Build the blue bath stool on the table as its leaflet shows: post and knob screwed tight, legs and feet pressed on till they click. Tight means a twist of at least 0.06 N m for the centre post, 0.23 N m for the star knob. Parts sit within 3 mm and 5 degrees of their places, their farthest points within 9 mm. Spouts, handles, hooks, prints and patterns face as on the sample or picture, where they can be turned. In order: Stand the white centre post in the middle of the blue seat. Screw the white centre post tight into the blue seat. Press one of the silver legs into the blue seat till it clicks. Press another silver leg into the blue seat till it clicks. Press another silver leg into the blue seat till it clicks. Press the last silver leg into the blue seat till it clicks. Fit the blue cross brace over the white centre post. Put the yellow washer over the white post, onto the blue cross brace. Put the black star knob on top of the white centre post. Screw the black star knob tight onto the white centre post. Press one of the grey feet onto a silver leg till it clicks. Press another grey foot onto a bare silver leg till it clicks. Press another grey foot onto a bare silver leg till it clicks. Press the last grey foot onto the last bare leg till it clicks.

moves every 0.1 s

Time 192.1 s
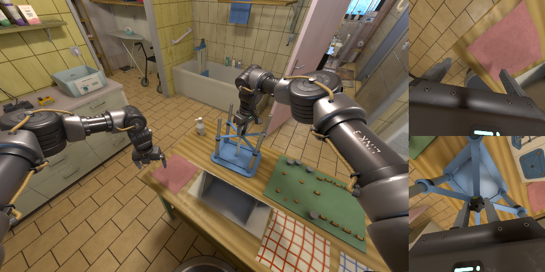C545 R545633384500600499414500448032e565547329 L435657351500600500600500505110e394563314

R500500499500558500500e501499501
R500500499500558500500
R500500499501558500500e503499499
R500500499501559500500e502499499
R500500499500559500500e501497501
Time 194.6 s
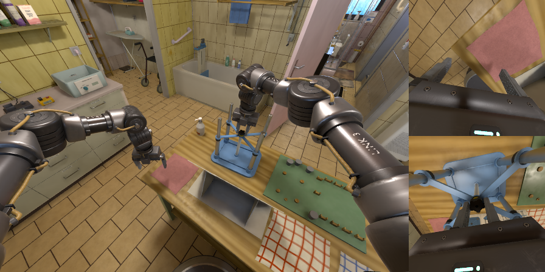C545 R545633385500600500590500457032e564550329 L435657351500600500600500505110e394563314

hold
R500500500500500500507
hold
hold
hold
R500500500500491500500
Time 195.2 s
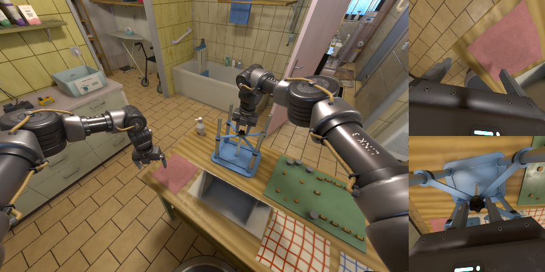C545 R545633385500600500590499456039e564550329 L435657351500600500600500505110e394563314

R500500500500475500500e502494499
R500499500500460500500
R500499500500449500500
R500500500499444500500
R500500500499442500500e500486500
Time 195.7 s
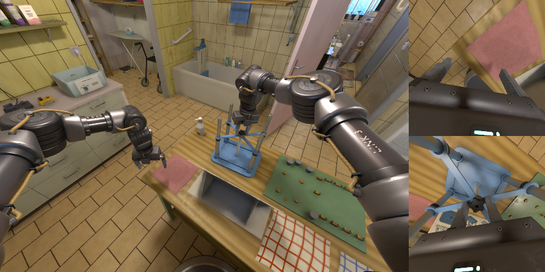C545 R545633385500600500598500520039e565547329 L435657351500600500600500505110e394563314

R500499500500441500500
R500499499500441500500e502490499
R500500499500442500500
R500500500500442500500e500502500
R500500500500442499500
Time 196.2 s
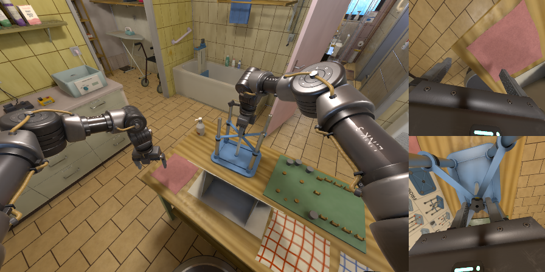C545 R545633384500600500547500588039e565543329 L435657351500600500600500505110e394564314

R500500500500442499500e499502500
R500500500500442499500
R500499500500442500500e501502500
R500499500500441500500
R501500499499442500500e499503500
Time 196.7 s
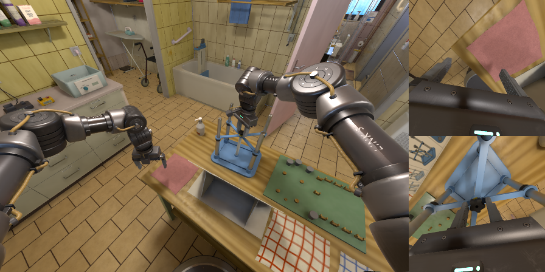C545 R545633385500600500445500584039e565543329 L435657351500600500600500505110e394564314

R501500500499441500500e500502501
R500500500500442500500
R500500500500441500500e500500500
R500499499500441499500
R500500499500442499500e499502500
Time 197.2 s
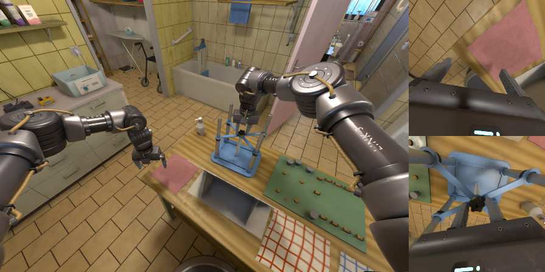C545 R545633384500600499400500502039e565543329 L435657351500600500600500505110e394563314

R500500500500441500500e501500500
R500501500499442500500e500504501
R500500500500442500500e498501499
R499499500500442500500e500501500
R500499500500442500500e501500500
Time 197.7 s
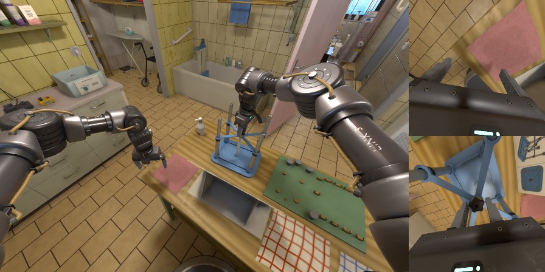C545 R545633384500600499443500418039e565543328 L435657351500600500600500505110e394564314

R501500500500442500500
R501500500500442499500e500498500
R500500500500445499500
R499500499499450500500
R500499500499462500500
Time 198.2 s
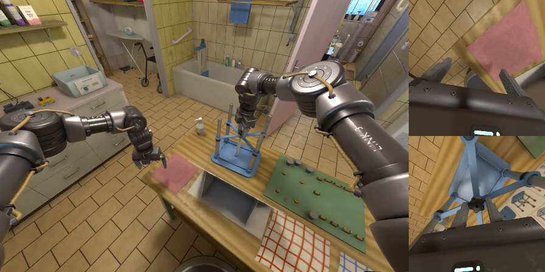C545 R545634385500600500531500405039e565542328 L435657351500600500600500505110e394564314

R500500500500480500500
R500500500
R500500500500499500500
R500499500500500500497
hold
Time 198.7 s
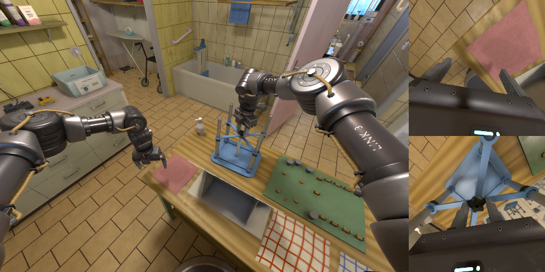C545 R545633385500600499548499412039e564541328 L435657351500600500600500505110e394564314

hold
R500500499500500500497
hold
R500500500500500500497
hold
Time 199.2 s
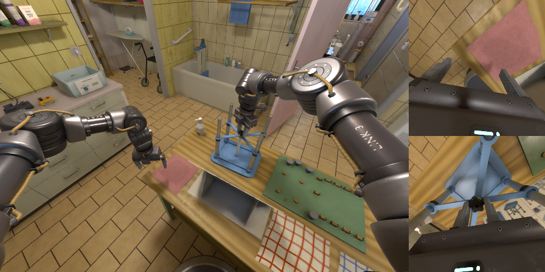C545 R545633384500600500548499412033e564541328 L435657351500600500600500505110e394564314

hold
R500500500500509500500
R500500500500525500500
R500500500500542500500
R500500499500552500500
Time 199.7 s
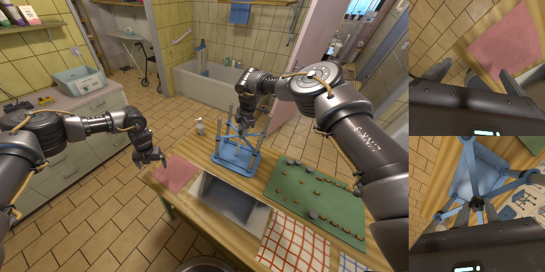C545 R545633385501600499512499401033e564543328 L435657351500600500600500505110e394564314

R500500499501557500500
R500500499501559500500
R500500499500560501500
R500500499500561501500
R500500499500560500500e499504501
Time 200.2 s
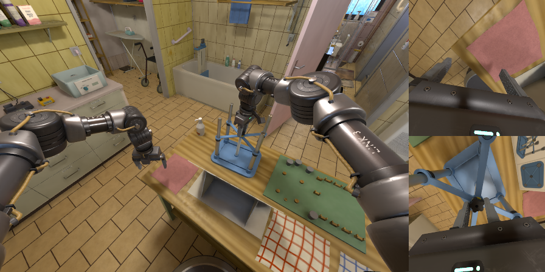C545 R545633384500600499424500435033e565548329 L435657351500600500600500505110e394564314

R500500499500560500500e500499500
R500500499500560500500e500498500
R500500500500560500500
R500500500501560500500e502500501
R500500499501560500500e503498499
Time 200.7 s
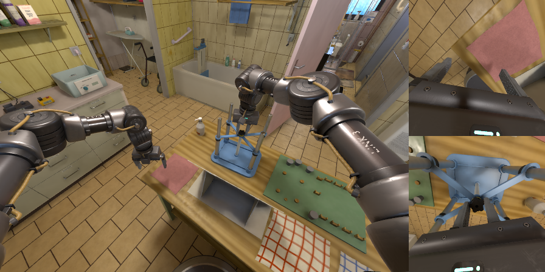C545 R545633385500600500404500529033e564548329 L435657351500600500600500505110e394563314

R500500499501560500500e503498499
R500500500500560501500e500499499
R500500500500561501500
R500500500500560500500e499500501
R500500500500560500500
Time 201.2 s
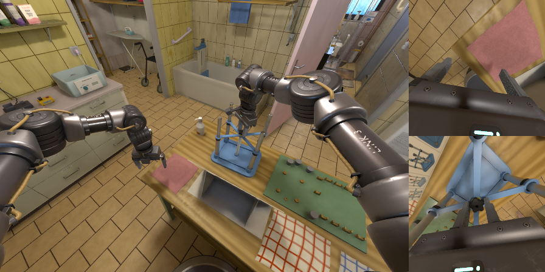C545 R545632385500600499464501593033e565547329 L435656351500600500600500505110e394563314

R500500500501559500500e503498501
R500500500501557500500e502497500
R500500500501552500500
R500500500500539500500e500498501
R500500500500521501500
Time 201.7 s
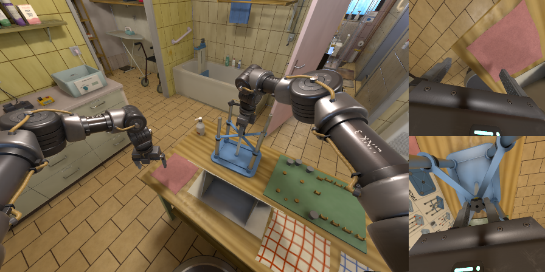C545 R545633385500600500548500588033e565547329 L435657351500600500600500505110e394563314

R501500499500507500496
R501500499500501500508
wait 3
R500500499500500500500
hold
hold
R500502499500508500492
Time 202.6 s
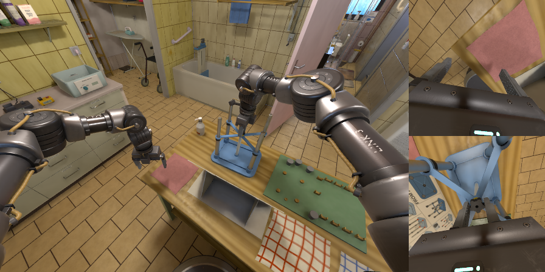C545 R545633385500600500553500585033e565547329 L435657351500600500600500505110e394563314

R501504499500515500500
R500505499500520500500
R500505499499521500500
R500505499499523500500e497503501
R499505499500524500500e500502500
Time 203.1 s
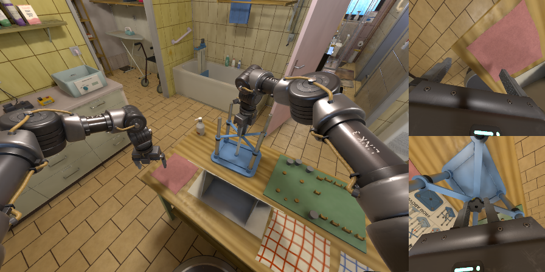C545 R545633385500600500575500566032e564548329 L435657351500600500600500505110e394563314

R499505499500523500500e501500501
R499505499500519500500e500500500
R499505499500512500500
hold
hold
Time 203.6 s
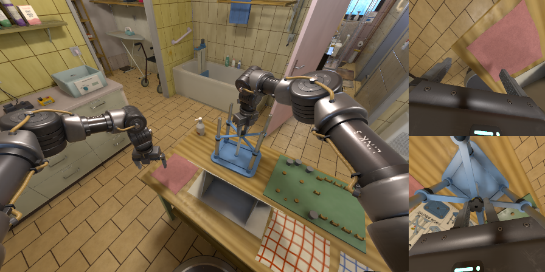C545 R545634385500600500589500545031e565548329 L435657351500600500600500505110e394564314

hold
R499504500500508500500
R499504500500514500500
R499504500500513500500
hold
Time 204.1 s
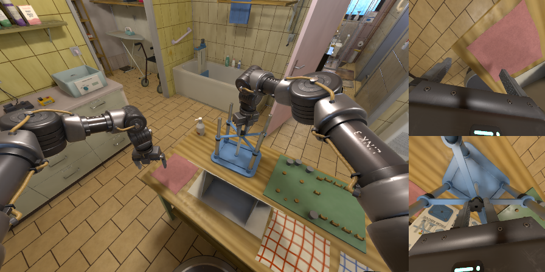C545 R545633385500600500594500535031e565548329 L435657351500600500600500505110e394564314

hold
hold
R499502500499502500490
R499499500499502500521
hold
hold
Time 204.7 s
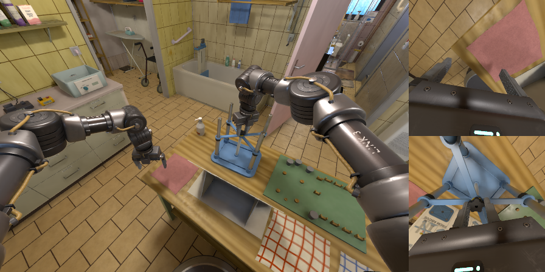C545 R545633384500600499594500533033e565548329 L435657351500600500600500505110e394563314

R499499500
R500497500
R500486500e503486500
R502473499e508473498
R513463493e526467495
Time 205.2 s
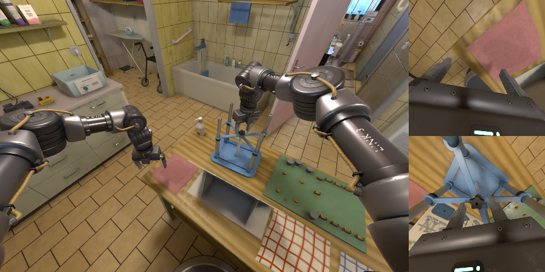C545 R545628384501600499595500532052e565543328 L435657351500600500600500505110e394563314

R527463485501499501500e545471493
R542473479502497502500e567478487
R551485477504493504500
R554496476506490505500
R554503477508488506500
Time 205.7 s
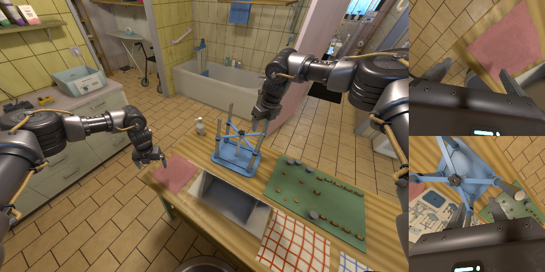C545 R561618377497600503593501537052e596534321 L435657351500600500600500505110e394563314

R553510479508487507500
R553516483508486507500
R552523487508486507500e554515463
R550529490508487507500
R547534492508487507500
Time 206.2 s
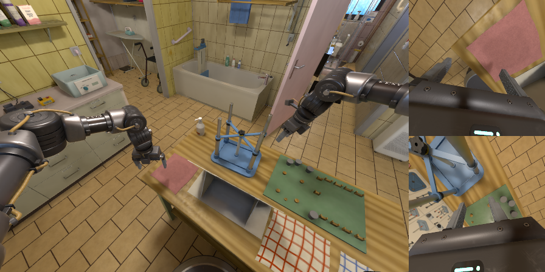C545 R589626368482597516580505559052e626540303 L435657351500600500600500505110e394563314

R546537495509487506500
R544539497509487506500
R543541499509487507500
R541543500509487507500
R538544501509487506500
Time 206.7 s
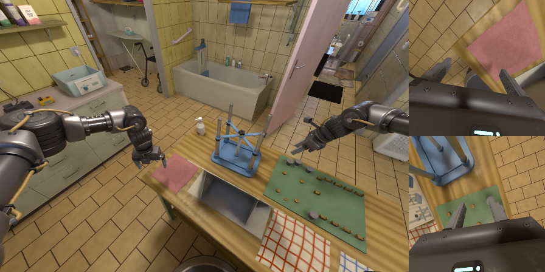C545 R608643366468592524567504574052e637554293 L435657351500600500600500505110e394563314

R532544502508488506500
R525543503507490505500
R513537504505493503500
R503530505
R498517504
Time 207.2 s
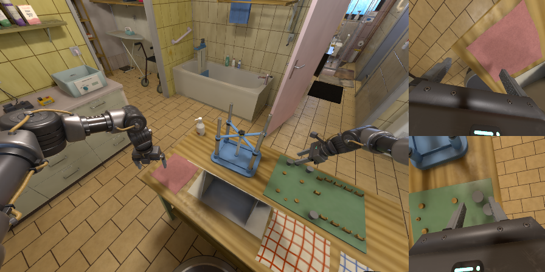C545 R620664368456586527553500585052e633568295 L435657351500600500600500505110e394563314

R498507502
hold
hold
hold
R496508503500500501500
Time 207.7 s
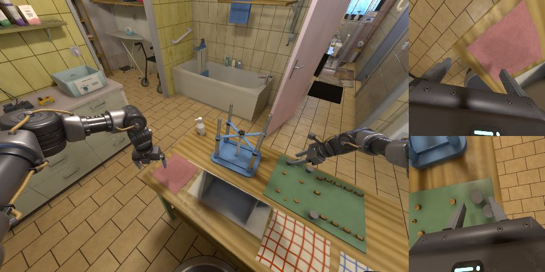C545 R620666368457586527553500585052e632570296 L435657351500600500600500505110e394563314

R492517506
R489521507
R491519506
R491516505
R492514504
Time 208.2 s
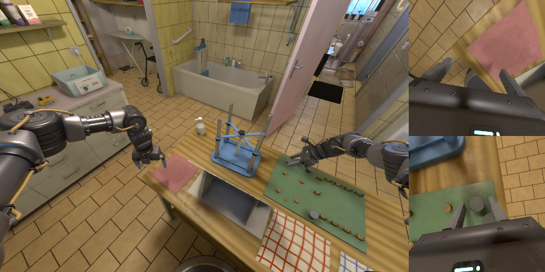C545 R616674371456586527553500585052e626577300 L435657351500600500600500505110e394563314

R495509503
hold
hold
R500500500500500500460
R500499500500500500460
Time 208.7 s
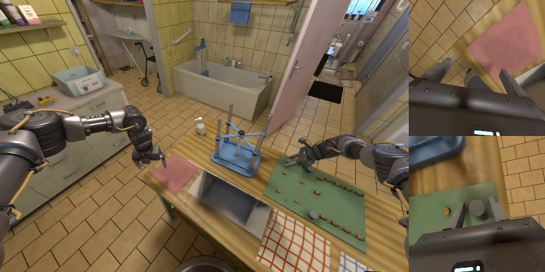C545 R615677372456586527553500585052e624580301 L435657351500600500600500505110e394563314

R500500500500500500460
R500500500500500500462
R500500500
hold
R500498500
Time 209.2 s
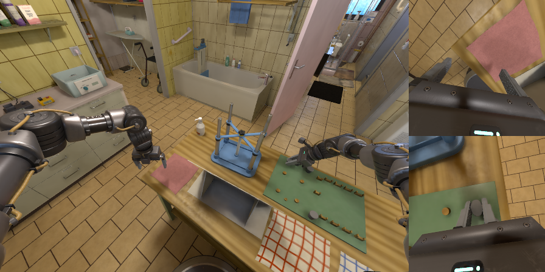C545 R615677372456586527553500585023e624580301 L435657351500600500600500505110e394563314

R500489500
R499477500
R494464502e516468494
R488457505500501500500e515465495
R481453512500502500500e509465500
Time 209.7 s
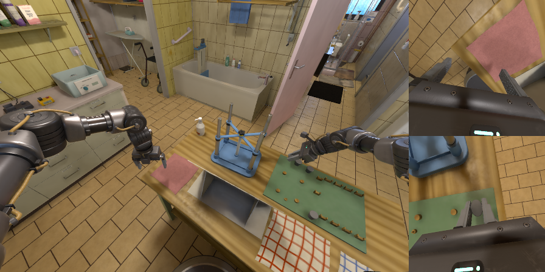C545 R612665373456586528554500584023e629569299 L435657351500600500600500505110e394563314

R477452520500503500500
R476453527500504500500
R475453531500504500500
R475455532500504500500
R475455533500504500500
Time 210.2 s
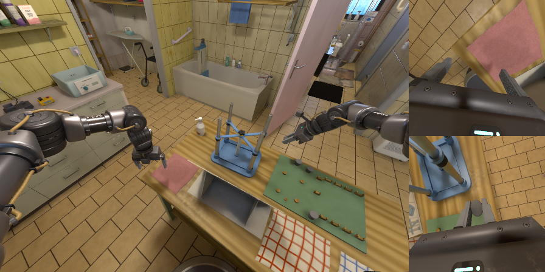C545 R603645384458586530558500581023e626557304 L435657351500600500600500505110e394563314

R474456533500504500500
R473456534500504500500
R471457532500504500500
R468458531500504500500
R465460528500504500500
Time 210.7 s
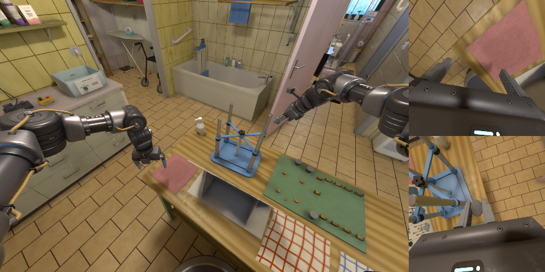C545 R588622401460586533564500577023e612547315 L435657351500600500600500505110e394563314

R462461526500504500500
R458463522500504500500e463478515
R454465519500504500500
R451468514500503500500
R448471511500502500500
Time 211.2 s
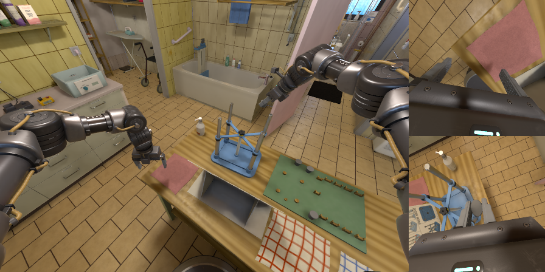C545 R567604411462586535569500573023e594538322 L435657351500600500600500505110e394563314

R446476506500501500500
R445479504
R446484501
R450488501
R455494501
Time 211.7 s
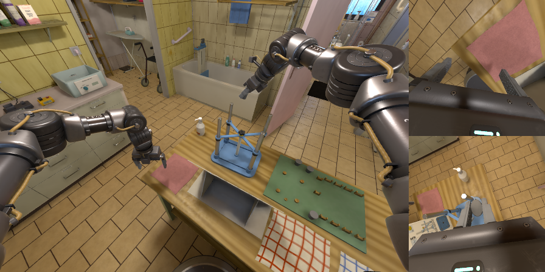C545 R542595413463586535569500572023e578533326 L435657351500600500600500505110e394563314

R462501501
R475512500
R487518500
R497515500
hold
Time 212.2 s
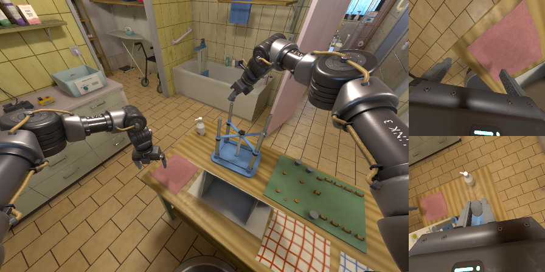C545 R531600414463586535569500572023e571536327 L435657351500600500600500505110e394563314

hold
hold
R500503499500500500508
R501507498
hold
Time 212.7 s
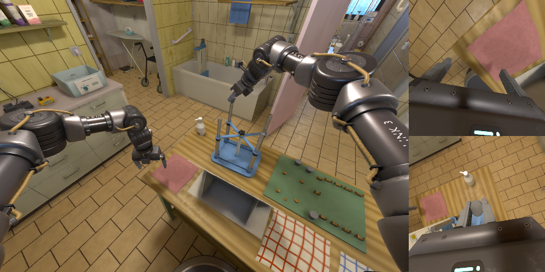C545 R531601413463586535569500572023e573537327 L435657351500600500600500505110e394563314

R501502499
R500499500500500500508
R499499499500500500508
R500500500500500500508
R500500500500500500508
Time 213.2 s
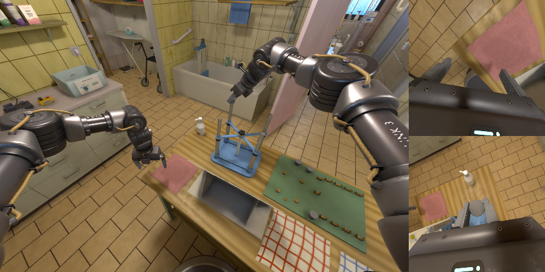C545 R531602413463586535569500572030e573538327 L435657351500600500600500505110e394563314

hold
R500499499500500500508
hold
hold
R500503501
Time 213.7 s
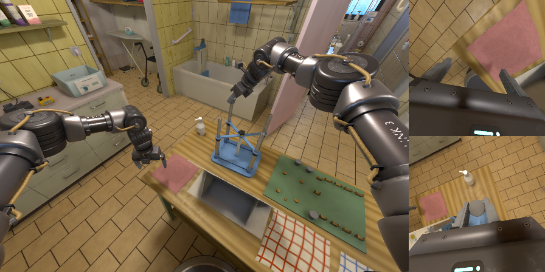C545 R531602413463586535569501572033e573538327 L435657351500600500600500505110e394563314

R499507502500500500508
R499512501
R499513500
R500509500
hold
